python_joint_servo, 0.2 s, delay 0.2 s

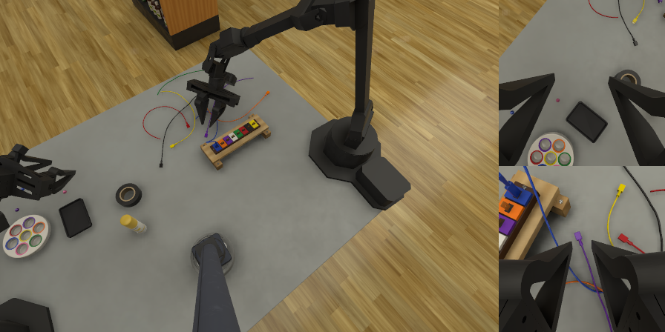R joints 31 21 107 41 60 63, 342 -166 34, -30 48 -82, 83 55 2, 23. L joints 40 -11 128 13 30 157, 336 207 128, 35 -44 -83, -80 -59 -2, 66. Camera -107 -33 647, 38 -24 -90, -53 -85 0
right.servo_j([0.541, 0.366, 1.867, 0.715, 1.046, 1.106])
right.gripper.move(0.023)
left.servo_j([0.702, -0.190, 2.235, 0.223, 0.520, 2.741])
left.gripper.move(0.066)

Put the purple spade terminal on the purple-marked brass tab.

right.servo_j([0.574, 0.472, 1.690, 0.607, 1.245, 0.980])
